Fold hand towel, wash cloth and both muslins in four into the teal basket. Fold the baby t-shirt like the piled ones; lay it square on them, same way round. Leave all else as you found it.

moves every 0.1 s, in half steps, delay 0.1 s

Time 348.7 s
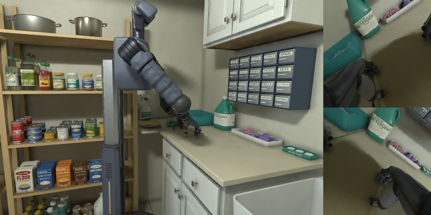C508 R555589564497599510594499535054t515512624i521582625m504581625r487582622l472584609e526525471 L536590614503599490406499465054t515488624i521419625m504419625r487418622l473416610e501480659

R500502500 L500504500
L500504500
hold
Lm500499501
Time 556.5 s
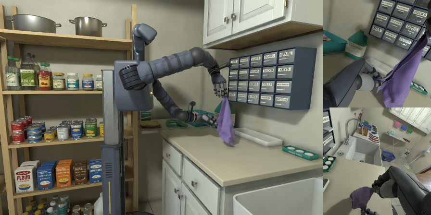C508 R596517527522598499495500400000t515543624i522551626m504549625r487547622l473549610e545468486 L590563540583542463451522416000t515461626i521448626m504451626r488452621l473450609e527554614

Lt501489496i499507498m500504498
Lt501482494i499511496m500506497
Lt502479493i498512495m501507497
Lm501506497
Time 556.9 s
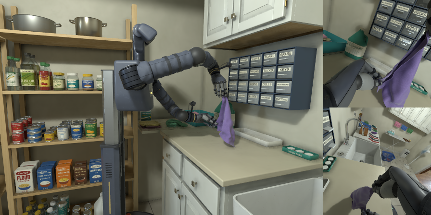C508 R596517527522598499495500400000t515543624i522551626m504549625r487547622l473549610e545468486 L590563540583542463451522416000t515459626i522449626m503452626r488453621l473451609e527554614

hold
Li499513495
Lt502481493
hold
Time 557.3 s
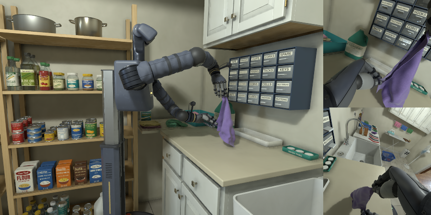C508 R596517527522598499495500400000t515543624i522551626m504549625r487547622l473549610e545468486 L590563540583542463451522416000t515458626i521448626m504452626r488453621l473451609e527554614

hold
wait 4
R496502499502492498500 L497498508502504504500
R492504497502484498500e499486476 L494496517507510505500e486494530
R488504498500480500500 L491494523509512507500e481492539
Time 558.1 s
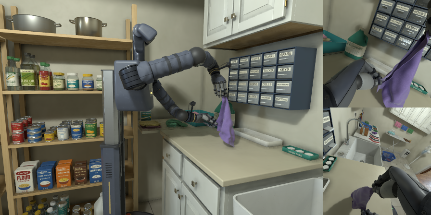C508 R596517527522597500497500400000t515543624i522551626m504549625r487547622l473549610e545468485 L590563540582543462450522416000t515459626i521448626m504452626r488453621l473451609e527553615

R486504498500478500500 L489494524509512509500e481488539
R488506498502478500500 L491492523509514509500
R488506498502476500500e506502465 L493490525509514509500
R488508498502474500500e509516463 L493488525509514509500
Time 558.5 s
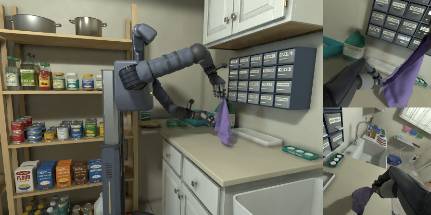C508 R593518526523597504513501401000t515543624i522551626m504549625r487547622l473549610e545465479 L587562545575551458441524423000t515458626i521448626m504452626r488453621l473451609e523550624

R487508496502474498500 L491488527509516509500
R485506496502474498500 L492488529511516511500
R484506498500472498500t502515494e494484468 L492486531511516511500
R484508498500472498500e492480471 L492482531511516511500
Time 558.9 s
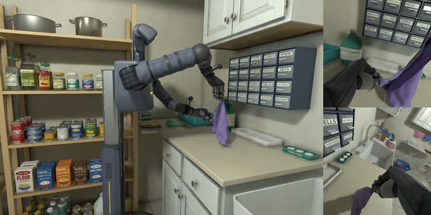C508 R590520526523597510532502405000t515543624i522550626m504549625r487547622l473549610e546467470 L586560551566559454431525432000t515458626i521448626m504451626r488453621l473451609e521542634

R485508496502472500500 L492478533511518511500
R485508496502470500500 L492476533511518511500
R485508496502468500500 L492474531513518510500
R485508496502470498500 L494472529514518512500
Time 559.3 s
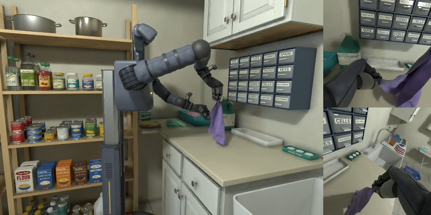C508 R587522526521597515552502414000t515543624i522550626m504549625r487547622l473549610e545464463 L583556558555568451421524444000t515458626i521448626m504451626r488453621l473451609e517530645

R483508496502470498500 L494470529512518513500
R483508496500470500500 L493468525511518511500
R485508496500470500500e497512462 L493468523511518511500
R486508498502470498500e497516460 L494466519514518512500
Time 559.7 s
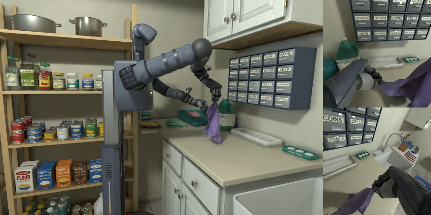C508 R583524525518596520570502428000t514544624i522550626m504549625r487547622l473549610e544465455 L581550564542577452412521457000t515458625i521448626m504451626r488453621l473451609e513517653

R485508496502468498500 L494466517514518512500
R485508496502470498500 L494466515511518511500
R485508496502470498500 L492466515511518511500
R486508498502470500500 L492468513511516511500
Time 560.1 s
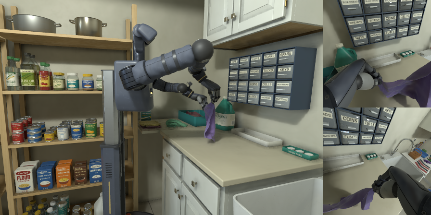C508 R580525524514596525584501446000t514544624i522550626m504549625r487547622l473549610e543467447 L579543568529584454406517472000t515458625i521448626m504451626r488453621l473451609e509508657

R486508498502472500500 L493472511511516511500
R488508498502474498500 L495474509511516511500
R488506498502474498500 L495474509509516511500
R488506498500474500500e490506471 L493476509509516511500
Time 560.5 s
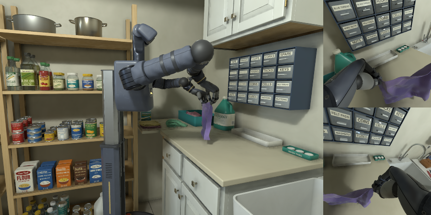C508 R577527524510595528594501465000t514544624i522550626m504550625r487547622l473549610e541470439 L577537571517590459402511485000t514458625i521448626m504451626r488453621l473451609e507503658

R488506498500474500500e489504473 L493478507509514511500
R488506498502476498500e489506473 L493480505509514509500
R490506497502478498500 L494482503509514509500
R492506497502480500500 L494484503509512507500
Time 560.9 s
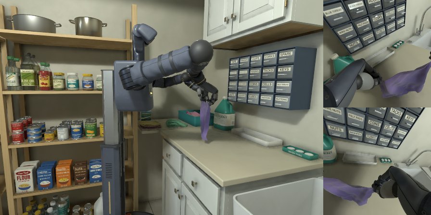C508 R574528524505595530599500484000t514544624i522550626m504550625r487547622l473549610e539471433 L575532573506593464400504496000t514458625i521448626m504451626r488453621l473451609e507501658

R492506497502482500500 L494486503507510507500
L496490500504506503500
R498500500
hold
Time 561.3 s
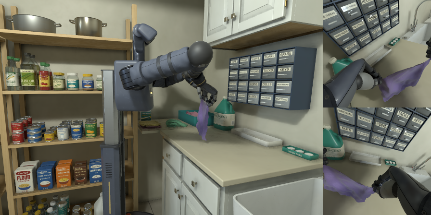C508 R573530523502595531600500496000t514544624i522550626m504550625r487547622l473549610e538473429 L574529573499595469400500504000t514458625i521448626m504451626r488453621l473451609e509500658

hold
hold
hold
hold
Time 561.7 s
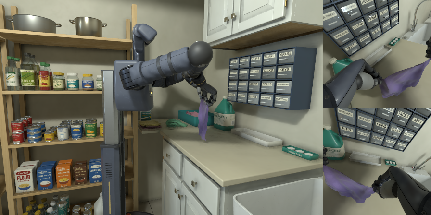C508 R573530524502595532600500496000t514544624i522550626m504550625r487547622l473549610e538473429 L574529573499595469400500504000t514458625i521448626m504451626r488453621l473451609e509500658

hold
hold
hold
hold
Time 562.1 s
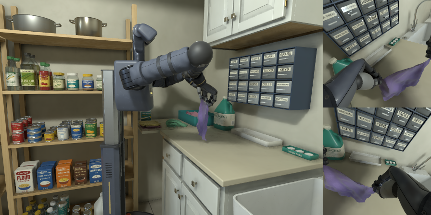C508 R572530524502595532600500496000t514544624i522550626m504550625r487547622l473549610e538473429 L574529573499595469400500504000t514458625i521448626m504451626r488453621l473451609e509500658

R500500500500498500500 L500500500
hold
hold
hold
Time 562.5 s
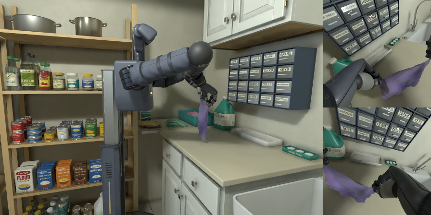C508 R573530524501595532600500496000t514544624i522550626m504550625r487547622l473549610e538473429 L574529573499595469400500504000t514458625i521448626m504451626r488453621l473451609e509500658

L500502500
R504508498 L504512500
R510516499 L510524501
R514522498498500500500 L514530500
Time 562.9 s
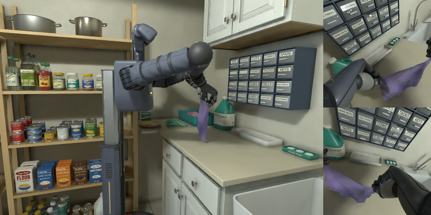C508 R573531523501595532600500496000t514544624i522550626m504550625r487547622l473549610e538474429 L575531573499595469400500504000t514458625i521448626m504451626r488453621l473451609e509500658

R518524498 L518532500
R520524500 L520534501
R520526500 L522534501
R524528497 L524534499
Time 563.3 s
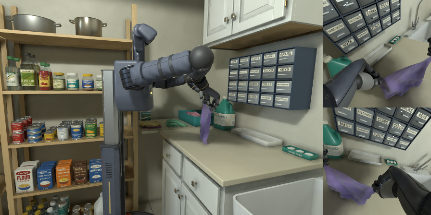C508 R577536523501595531600500496000t514544624i522550626m504550625r487547622l473549610e539477430 L579538574499595469400500504000t514458625i521448626m504451626r488453621l473451609e510503657

R526530497500500498500e505514505 L526532499500500498500e511506493
R530532498500500496500 L530532498
R532530498500500496500 L534530500500500496500
R536530500500500496500 L536532498500500496500
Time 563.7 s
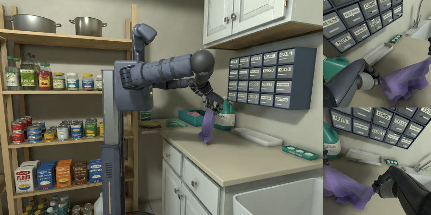C508 R583543523503595530600498496000t514544624i522550626m504550625r487547622l473549610e540481431 L585545573500595469400501504000t514458625i521448626m504451626r488453621l473451609e513505656

R538532499500500496500 L536532498500500496500
R538532497501500496500 L536530498499500494500
R536530498501500494500 L536528500
R534530498499500494500e508516513 L534528498501500494500
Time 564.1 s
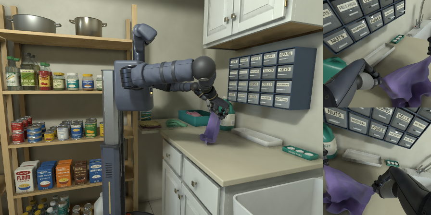C508 R592549523505595531600496496000t514544624i522550626m504550625r487547622l473549610e542486432 L593552573503595469400504504000t514458625i521448626m504451626r488453621l473451609e517509653

R534528498499500494500 L534528498501498494500
R532526500499500492500 L532528498501498494500
R530526498499500492500 L532526500501500494500
R530524498499500494500 L530524498501500492500
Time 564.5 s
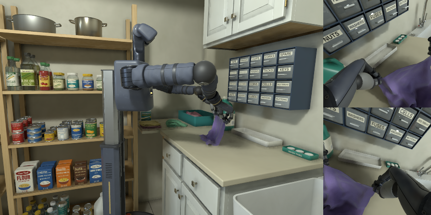C508 R599556522510595530600491497000t514544624i522550626m504550625r487547622l473549610e543490435 L601558573507595469400508504000t514458625i521448626m504451626r488453621l473451609e520513651

R528524499499500494500 L528522499501500494500
R526520499497500494500 L526520499501500494500
R522518499 L522518499
R514510500500500496500 L512510499
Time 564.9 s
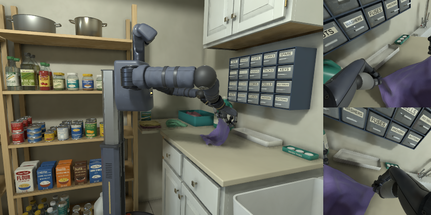C508 R605560522513595528599487497000t514544624i522550626m504550625r487547622l473549610e544495437 L607563572511595470401513504000t514458625i521448626m504451626r488453621l473451609e523516648

L504502501500500498500
hold
hold
hold
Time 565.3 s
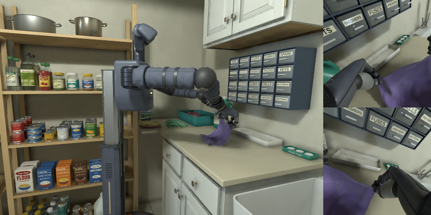C508 R606561522515595528599486497000t514544624i522550626m504550625r487547622l473549610e545496437 L608564573512595470401514504000t514458625i521448626m504451626r488453621l473451609e523517647

hold
R510504499 L510504499
R520508496e503498506 L520506498
R524510497500502500500 L524506499502500498500e515500490
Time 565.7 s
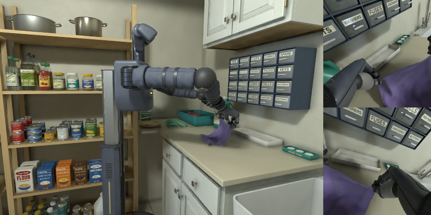C508 R608562522515595528599486497000t514544624i522550626m504550625r487547622l473549610e545496438 L610564572512595470401514504000t514458625i521448626m504451626r488453621l473451609e523517647

R526510497 L524506499
R524510497502500498500 L526504501
R520510498502500498500 L522508499500500498500
R514504498 L514502498
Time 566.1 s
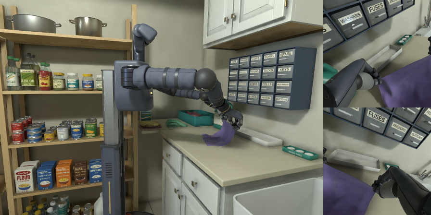C508 R613564521515595529599485496000t514544624i522550626m504550625r487547622l473549610e546497440 L615566572513595471401515504000t514458625i521448626m504451626r488453621l473451609e527518645

hold
hold
R498498500 L498500500
hold
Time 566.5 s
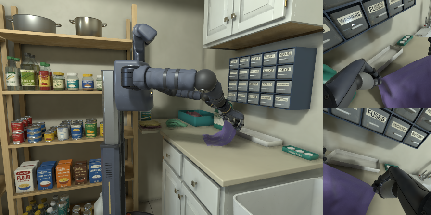C508 R614565521516594529599485496000t514544624i522550626m504550625r487547622l473549610e546498440 L616566572514595470401516504000t514458625i521448626m504451626r488453621l473451609e528518644

hold
hold
R488498501500500498500 L488496501500500498500
R474498505500502496500 L476492505500500496500
R467498506499502494500 L470490506499502494500
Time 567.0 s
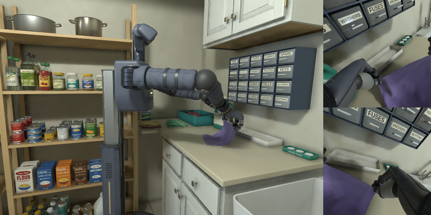C508 R613564521517594529599484496000t514544624i522550626m504550625r487547622l473549610e546498440 L615566572515594470401516504000t514458625i521449626m504451626r488453621l473451609e527518644

R465498506499502492500 L468490506499502492500
R462500505499500492500e497504492 L464496504499502492500
R460502503499500490500 L462502503499502490500
R458506503499500488500 L460506503501500490500
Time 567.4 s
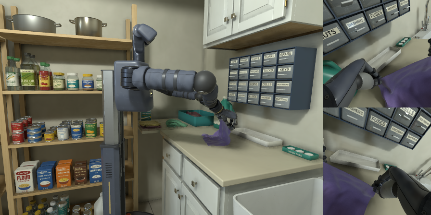C508 R605564523522593528597478495000t514544624i522550626m504549625r487547622l473549610e545499438 L608564574520593470403522505000t514458625i521449626m504451626r488453621l473451609e521517649

R456510503497500488500 L458508503502500488500
R456512501497502488500 L456512501502500488500
R458516501498502486500e498518502 L458516501500500486500
R462522503498500486500e499522506 L460522503500498486500
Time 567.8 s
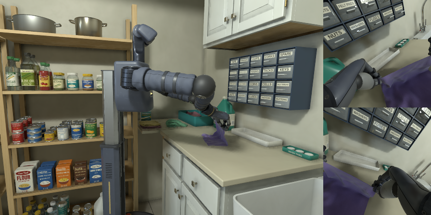C508 R596566523531591526595469494000t514544624i522550626m504549625r487547622l473549610e544504436 L599566574528591471405531505000t514458625i521449626m504451626r488453621l473451609e514518652

R462528503496500486500 L462528501500500486500
R464534502496500484500 L464532500500500486500
R466534502498500484500 L468534502500500484500
R468536502498500486500 L470536502500500486500
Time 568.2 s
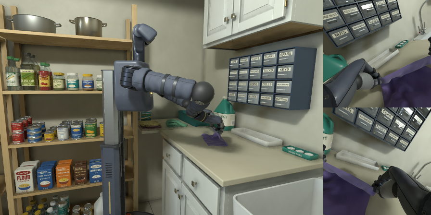C508 R589572524542588524591458495000t514544624i522550626m504549625r487547622l473549610e543510438 L591572575538588471409541505000t514458625i521449626m504451626r488453621l473451609e507521654

R470534504499500488500 L472534499500498486500
R474534503499500488500e496532517 L474532499501498488500
R478532501499502488500e496530517 L476532501501500488500
R480532500497502490500e494532515 L480532502501500490500
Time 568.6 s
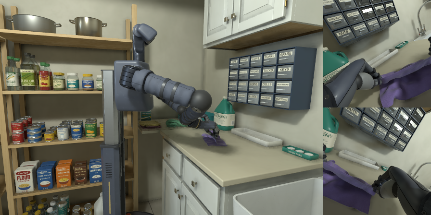C508 R583579524550584523586450495000t514544624i522550626m504549625r487547622l473549610e542519440 L586579575547584472413550504000t514458625i521449626m504451626r488453621l473451609e502525654

R480534500497500490500e494532515 L482532500501500490500
R484530500499500490500e494528513 L484530500501500490500
R486526502499500492500e494524513 L486526500501500492500
R492516501 L492516499
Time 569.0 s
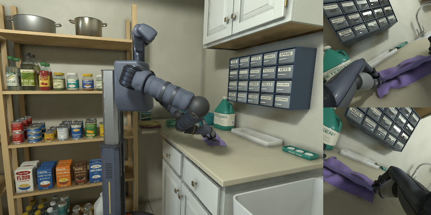C508 R579586524556580521583444495000t514544624i522550626m504549625r487547622l473549610e541525443 L582586575553580472418556504000t514458625i521449626m504451626r488453621l473451609e498530653

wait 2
L500500500
Rt502513495m500497498
Rt502506497i498496498m500502499r500505500l498504500 Lt502489496i499505498m500500498r499495501l498495501
Rt501493500i500507500m500511500r500510500l498512501 Lt501504499i500493500m500489500r499486501l498487501
